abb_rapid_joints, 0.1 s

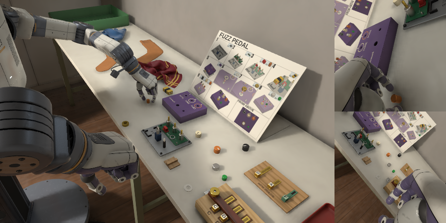R joints 64 104 -51 98 122 -74 -41, 401 -521 263, 0 0 -100, 80 60 0, 11, tips 15 29 124, 15 65 126, 6 44 74, -10 40 66, -21 39 60. L joints 63 37 -77 103 43 -62 32, 574 82 21, 7 10 -99, -82 58 0, 15, tips 15 -26 125, 15 -68 126, 6 -44 74, -10 -41 66, -22 -39 60. Torso joints 643. Base. Camera 427 -817 627, 20 78 -60, 97 -24 1
T_ROB_R: MoveAbsJ [63.6,104.0,-50.6,97.8,121.9,-73.9,-40.9], vmax, fine, tool0;
T_ROB_R: g_MoveTo 10.8;
T_ROB_R: Set_thumb [15.4,28.5,124.2];
T_ROB_R: Set_index [15.4,65.0,125.6];
T_ROB_R: Set_middle [6.1,43.6,74.2];
T_ROB_R: Set_ring [-9.8,40.2,65.8];
T_ROB_R: Set_little [-21.0,39.3,59.7];
T_ROB_L: MoveAbsJ [62.6,36.7,-76.8,103.1,43.1,-62.4,32.0], vmax, fine, tool0;
T_ROB_L: g_MoveTo 15.3;
T_ROB_L: Set_thumb [14.9,-25.7,124.5];
T_ROB_L: Set_index [15.0,-68.2,125.8];
T_ROB_L: Set_middle [6.3,-43.8,74.1];
T_ROB_L: Set_ring [-9.7,-40.5,66.0];
T_ROB_L: Set_little [-21.5,-38.7,59.5];
Set_torso [643.3];
Set_base [0.0,0.0,0.0];

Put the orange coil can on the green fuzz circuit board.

T_ROB_R: g_MoveTo 10.7;
T_ROB_R: Set_thumb [15.2,28.9,124.1];
T_ROB_R: Set_index [14.8,64.6,125.5];
T_ROB_R: Set_middle [6.3,43.7,74.4];
T_ROB_R: Set_ring [-9.8,40.3,65.3];
T_ROB_R: Set_little [-21.2,39.4,59.5];
T_ROB_L: MoveAbsJ [62.6,36.7,-76.8,103.2,43.1,-62.5,32.1], vmax, fine, tool0;
T_ROB_L: g_MoveTo 13.0;
T_ROB_L: Set_thumb [14.9,-28.7,124.5];
T_ROB_L: Set_index [15.0,-64.4,125.8];
T_ROB_L: Set_middle [6.2,-43.2,73.8];
T_ROB_L: Set_ring [-9.7,-40.5,65.8];
T_ROB_L: Set_little [-21.2,-38.8,58.9];
Set_base [-0.2,-0.1,0.0];
